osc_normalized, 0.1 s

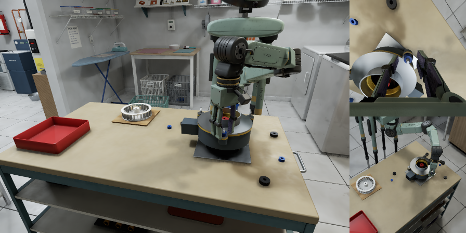R 805 -47 133, 0 0 -100, 67 -74 0, 45. Base. Camera 1411 -34 456, -87 -25 -42, -27 96 -3

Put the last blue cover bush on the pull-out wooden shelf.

[-0.002, 0.001, -0.005, 0.000, 0.000, 0.000, 0.86, 0.000, 0.000, 0.000]
